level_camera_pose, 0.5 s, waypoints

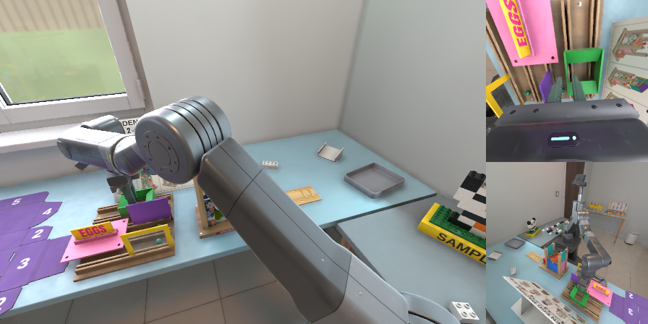R -359 453 513, 0 100 0, -28 0 96, 19. Base. Camera 1303, -2 54 84, 100 3 0
R410613378500600500472500596019 B500500500

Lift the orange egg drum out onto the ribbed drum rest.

R423589378500600500472500596059
